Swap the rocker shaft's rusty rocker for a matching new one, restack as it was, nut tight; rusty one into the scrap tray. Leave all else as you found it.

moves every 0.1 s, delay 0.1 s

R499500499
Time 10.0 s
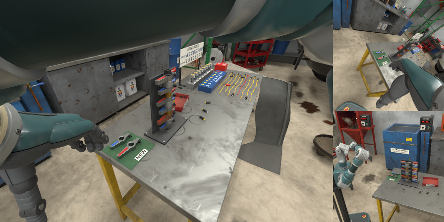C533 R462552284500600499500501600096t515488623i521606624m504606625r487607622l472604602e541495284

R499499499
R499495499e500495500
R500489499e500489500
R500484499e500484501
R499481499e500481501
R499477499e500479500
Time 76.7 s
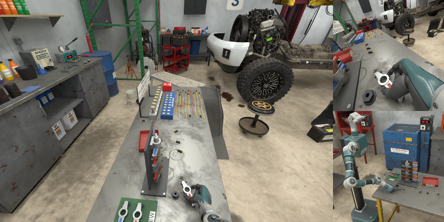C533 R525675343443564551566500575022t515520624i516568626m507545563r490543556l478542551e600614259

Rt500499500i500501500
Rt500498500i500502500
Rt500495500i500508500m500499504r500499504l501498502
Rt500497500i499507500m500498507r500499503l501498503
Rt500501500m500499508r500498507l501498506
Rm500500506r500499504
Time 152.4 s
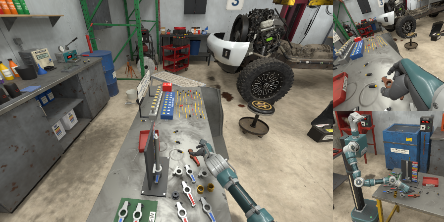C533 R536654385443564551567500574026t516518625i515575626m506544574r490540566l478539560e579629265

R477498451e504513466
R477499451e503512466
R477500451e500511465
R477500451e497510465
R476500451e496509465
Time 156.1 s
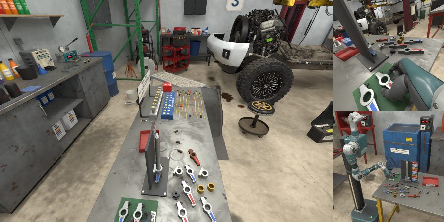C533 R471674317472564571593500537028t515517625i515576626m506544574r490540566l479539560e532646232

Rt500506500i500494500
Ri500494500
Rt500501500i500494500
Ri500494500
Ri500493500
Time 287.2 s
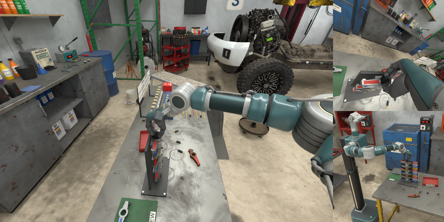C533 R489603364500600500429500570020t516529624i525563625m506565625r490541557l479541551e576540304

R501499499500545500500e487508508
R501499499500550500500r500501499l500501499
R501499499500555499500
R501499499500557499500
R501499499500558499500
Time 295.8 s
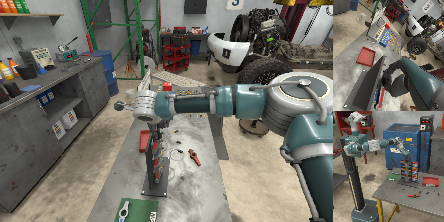C533 R489603363499600500532500595016t510532624i526559625m513567625r490543556l478542550e558536309

R505498499500519499500
R506498499500519500500t518540478m492473486
R506498499500519500500
R507498498500518499500t521540478m492472486e484500502
R507498498499516499500t522540478m492471485e485498501
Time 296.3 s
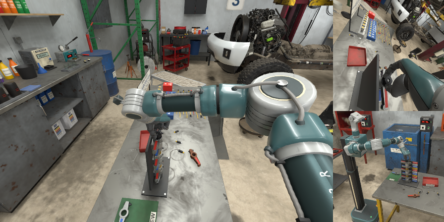C533 R489603363499600501558500581015t507533623i526557624m513569626r490543556l478542551e551536310

R508498498499511499500e491501501
R508498497
hold
R508498497500504499500
Rt514538480i495487493m495475489
hold
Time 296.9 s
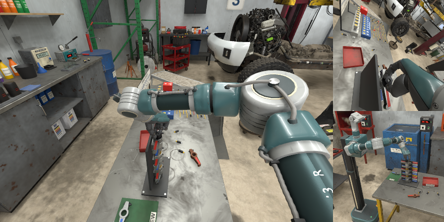C533 R489602363499600501563500577015t505533623i525556624m510569626r490543556l478542551e549536310

Rt511530488i497490495m496481493
Rt505510498i500496499m498493499
Rt502499500i501500500m499500500
R509498497499503499500t501498500i500501500m500501500
Rt501498500i499502500m500501499
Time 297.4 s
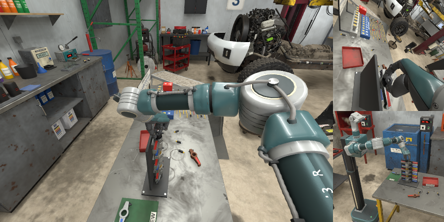C533 R489602363499600501565500576019t505531623i527557624m511572627r490543556l478542550e549536310

Rt500498500i499502500m500501499
Rt502494500i500507500m499503499r500499501l500499501
Rt505489501i499516500m499508499r500499502l501497503
Rt507488501i496522500m496511499r500498506l500499504
Rt507492501i495518500m496505500r500499504l501498504
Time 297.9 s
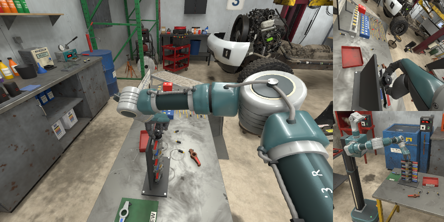C533 R490602363500600500566500575036t508523623i527569624m510579625r490542557l478540552e549536310

Ri498505501m497499500r500497504l501499505
Ri500497501m499495500r500498503
Rm499495500r500499503l500501503
R499495499t501500500m499496500r500500502l500500502
R500490498r500500502
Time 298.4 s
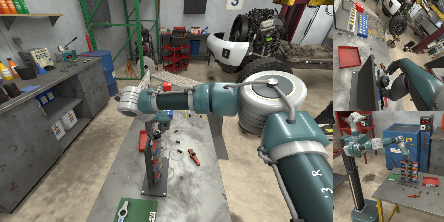C533 R490602364500600500566500575045t514517624i524576625m506578625r490539564l479539558e548536311

R504484498m500499500r500501502
R507481499
R507483500
R505489499
R502495499
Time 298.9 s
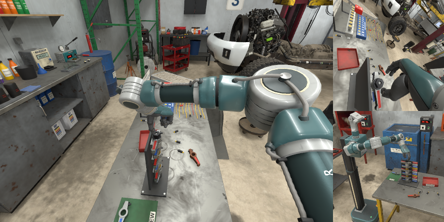C533 R493594364500600500566500575044t515517624i524576625m506576625r490540566l479539559e551533309

hold
hold
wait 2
Ri500502500m500499500
Rt500493501i498509501m499489495
Rt500483501i495519501m499475479
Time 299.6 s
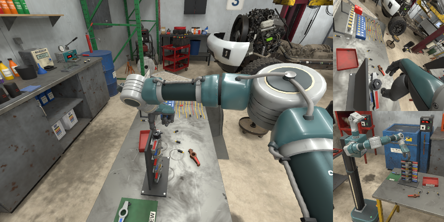C533 R493593364500600500566500575045t515516624i523579626m506573624r490540566l479539559e551532309

Rt500475500i493521500m500470460
Rt501478498i494520497m501480461
Ri496511497m501492475
Rm501499488
Rt500498499m500500494
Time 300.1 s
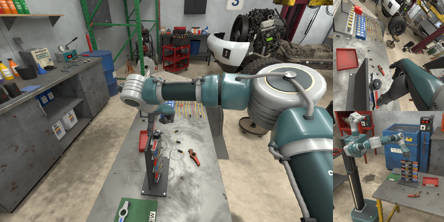C533 R493593364500600500566500575070t515489623i515605624m506543578r490540566l479539559e551532309

hold
R503499500t500509501i500495501
R511499502t500515502i500489502
R522499505t500516501i500489501e516500498
R534500509500501500500t500513500i500488500e524499495
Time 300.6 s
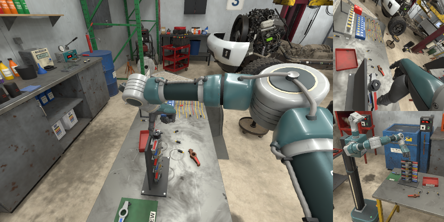C533 R498593365500600500566500575053t516502625i515595626m506543575r490540566l479539559e555532309

R543501512t500511500i500489500e531501493
R547504514502501501500t500513500i500488500e535505492
R545513514504501504500t500507500i500488500e538511491
R540524514507501507500i500495500e538518491
R533534513510501510500t500502500i500495500e537524491
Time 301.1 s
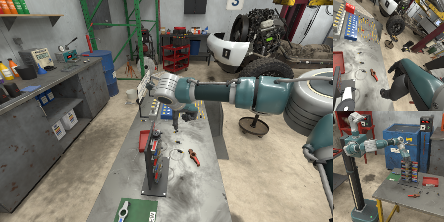C533 R519598373496600504568500574030t516516625i515579625m506543575r490540566l479539559e574536304

R525542512512501512500e534529491
R520546511513501513500i500497500e530533491
R518547511513501514500t500512498i501487498m500500497r500500498l500501499e529536489
R518547511514501514500t500503500i500496500m500500499r499500500l500501500e526537488
R519547511514501514500t499499500i499502500r500500501l500500501e522540488
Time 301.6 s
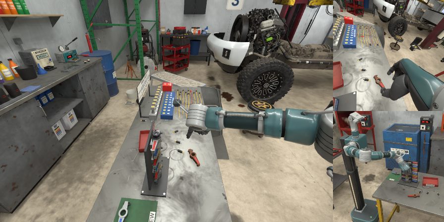C533 R531621380473593525569500573019t515523624i516569625m506543573r490540565l479539559e590554298

R519548511514501514500m500500502r500500501
R518548512514501514500t500497500e513543488
R518549512514500514500
R517548511513500513500e506557483
R515548508511501511500e501563480
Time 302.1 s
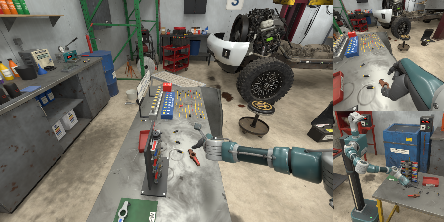C533 R540646388451574546569500572025t515519624i515575625m506543575r490540566l478539560e596578291

R511547505508501508500e493562481
R505540503505501504500e489550484
R502528501e488536489
R500516500e492521494
Re496509498
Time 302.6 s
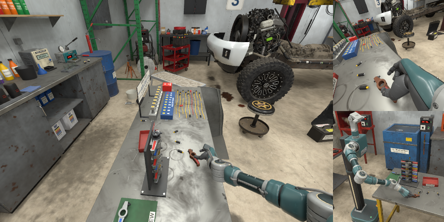C533 R544666390445564553570500572025t515519624i515575625m506543575r490540566l478539560e593601284

hold
hold
hold
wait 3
R499498500
hold
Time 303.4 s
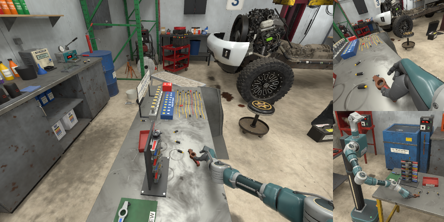C533 R544667391445564554570500571025t515519624i515575625m506543575r490540566l478539560e592601284

hold
hold
R497503501t500498500i500502500
R494507504e490510502
R491511507500499500500e485516502
R490514508e482518502
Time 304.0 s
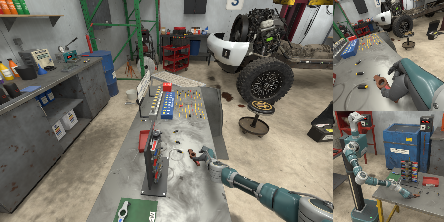C533 R542670393445564553569500572028t515517624i515577625m506543575r490540566l478539560e589604285

R491512506e483516502
R493509504e487511501
R497504501e492506501
hold
hold
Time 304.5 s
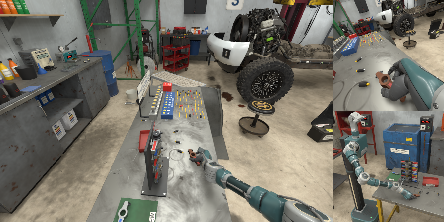C533 R540674395445564553569500572028t515517624i515577625m506543575r490540566l478539560e584609285

hold
Rt500503500i500497500
Rt500505500i500495500
Rt500505500
Rt500504500i500495500
Rt500504500i500495500
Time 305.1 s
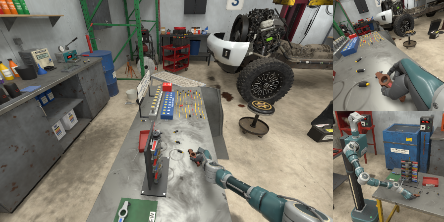C533 R540674395445564553569500572021t515522624i515572625m506543575r490540566l478539560e584609285

Rt500499500
Rt500499500i500499500
Rt501510498i501490498m500500498r500500499l501500499
Rt502522495i503480494m500500497r500500497l501500497
Rt503529491i504473490m500500497
R499498499m500500497r500500497l501500497
R499492500t502528491i504473490m500500497r500500497l501500497
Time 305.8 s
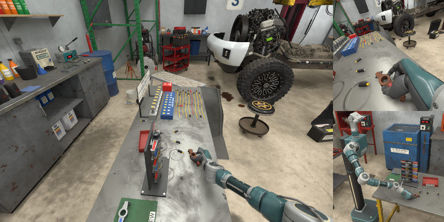C533 R540674395445564553569500572017t515524624i515568625m506543571r490540563l479539557e584609285

R499483499m500500497r500500497
R500468498m500500497r500500497l500500498
R501457494t505528491m500500497r500500497l500500498
R504454482e530474492
R508459468500499500500m500500497r500501498l500501498e535475483
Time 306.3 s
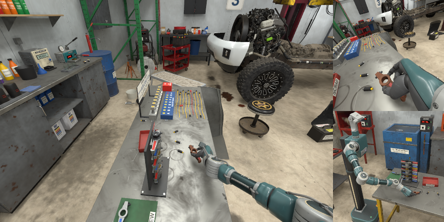C533 R540660393445564553569500572017t514524624i515568625m506543567r491540559l479539554e593601283

R511467458e536479474
R512472453500498500500e534481469
R513475451m500501498r499501499l500501499e532480466
R513475451e530478465
R513475451500499501500e527476464
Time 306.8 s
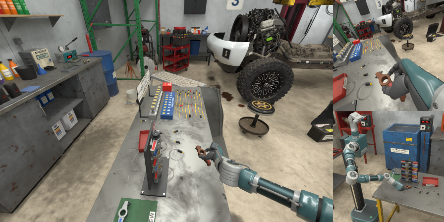C533 R547644370444565552568500573017t514524624i515568625m506544563r490541557l479541552e611590266

R512475452500498500500m500501500r500501499l500501499e525474462
R512476453e521474462
R511478456e518472464
R508483467500499501500
R505489478
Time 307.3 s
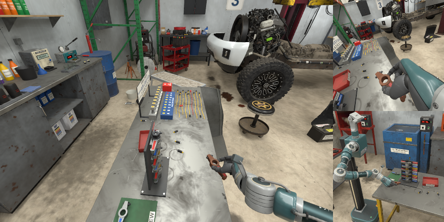C533 R554631346443564551567500574018t514524624i515568625m506545563r490542556l478542551e621576249

R502495489500499500500
hold
hold
hold
hold
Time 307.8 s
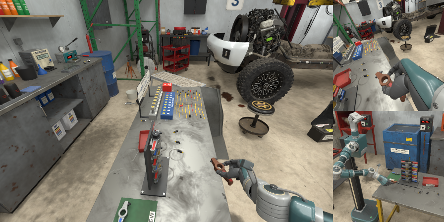C533 R554630343443564551567500575018t514524624i515568625m506545563r490542556l478542551e622574246

B499499501
B498494506
B495487512
B493480519
B490474524
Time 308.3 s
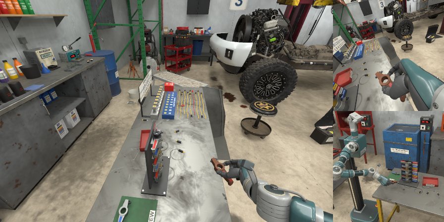C533 R555630343443564551567500575018t514524624i515568625m506545563r490542556l478542551e623574246

B488468530
B487463535
B486458539
B485455542
B484453544
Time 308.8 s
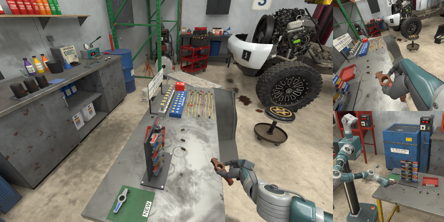C533 R555630343443564551567500575018t514524624i515568625m506545563r490542556l478542551e622574246

B483452546
B483451546
B483451546
B484453545
B485455543
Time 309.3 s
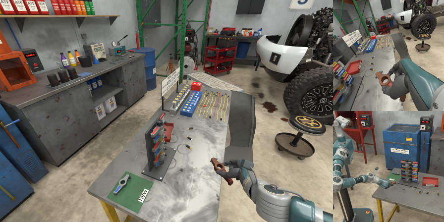C533 R554630343443564551567500575018t514524624i515568625m506545563r490542556l478542551e620574246

B486458540
B487462536
B488468531
B490473526
B492479520
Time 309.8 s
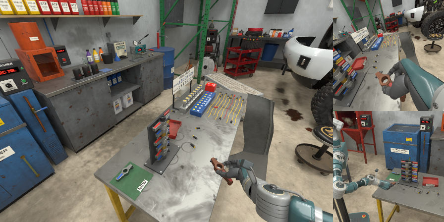C533 R554630343443564551566500575018t514524624i515568625m506545563r490542556l478542551e621575246

B494485514
B497492508
hold
B500498501
B500496503
